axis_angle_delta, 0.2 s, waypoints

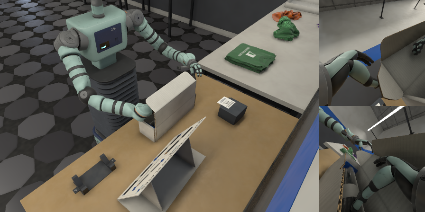R 584 5 923, 19 69 -70, 18 67 72, 81, tips 16 -30 92, 18 97 99, 3 98 101. L 595 210 996, 70 -56 -45, -41 20 -89, 55, tips 12 -5 104, 18 -73 106, 4 -73 105. Base. Camera 1113 -639 1705, -50 52 -69, 73 69 -1

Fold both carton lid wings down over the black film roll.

right position: 0.1 -0.1 -0.7; rotation: 0.96 -0.27 0.12 1.0; thumb: -0.4 -1.1 -0.9
left position: -1.0 -1.7 0.5; rotation: -1.00 -0.04 0.02 2.7; gripper: 5.6; thumb: 0.0 0.0 0.0; index: 0.0 0.0 0.0; middle: 0.0 0.0 0.0
base: 0.0 0.0 0.0
